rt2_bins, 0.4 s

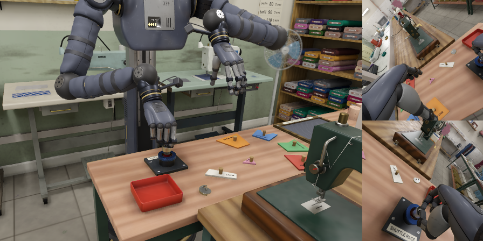R 523 -140 64, 8 1 -100, 100 4 8, 0, tips 17 38 106, 19 53 109, 6 44 63, -10 41 57, -22 42 51. L 465 76 213, 0 0 -100, -100 0 0, 96, tips 15 12 123, 21 -106 124, 4 -106 125, -13 -107 122, -28 -104 102. Camera 1187 -438 434, -83 43 -36, 44 90 4

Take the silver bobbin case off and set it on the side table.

0 128 128 139 127 139 128 255 128 128 128 128 128 128 128 128 128 127 129 127 128 128 128 128 128 128 128 128 128 0 128 128 128 128 128 128 128 128 128 128 128 128 128 128 128
